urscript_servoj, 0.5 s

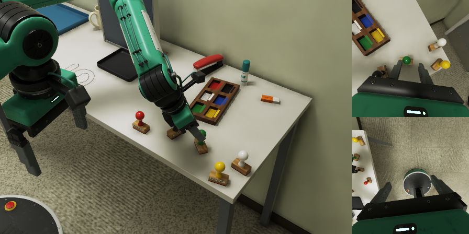R joints 107 12 -89 84 -74 96 -107, 577 36 337, 0 0 -100, 0 -100 0, 110. L joints 100 52 -121 97 61 -66 99, 675 409 86, 37 33 -87, 68 -74 1, 46. Torso joints 604. Camera 952 -249 774, -35 66 -67, 89 45 -1
servoj([1.8683, 0.2053, -1.5471, 1.4654, -1.2908, 1.6829, -1.8617]) # right
rq_move(0) # right
servoj([1.7434, 0.9023, -2.1175, 1.6868, 1.0632, -1.1543, 1.7252]) # left
rq_move(149) # left
set_torso([0.604])

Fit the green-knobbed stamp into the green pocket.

servoj([1.6973, 0.9038, -2.1208, 1.6293, 1.0476, -1.1115, 1.7049]) # left
